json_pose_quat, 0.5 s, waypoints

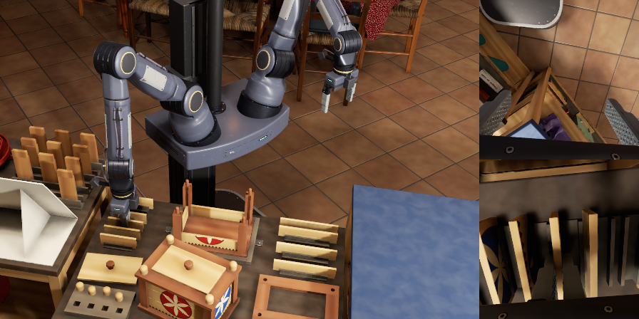R 173 -498 33, 0 0 -100, -66 75 0, 7. L 332 239 282, 0 0 -100, 0 100 0, 110. Base. Camera 1396 -1118 1350, -59 52 -62, 63 77 4
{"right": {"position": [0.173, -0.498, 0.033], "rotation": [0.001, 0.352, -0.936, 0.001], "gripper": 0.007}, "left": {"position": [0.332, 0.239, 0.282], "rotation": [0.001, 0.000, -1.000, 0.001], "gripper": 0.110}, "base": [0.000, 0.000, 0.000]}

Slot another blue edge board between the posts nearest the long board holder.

{"right": {"position": [0.181, -0.489, 0.120], "rotation": [0.001, 0.325, -0.946, 0.001], "gripper": 0.000}}
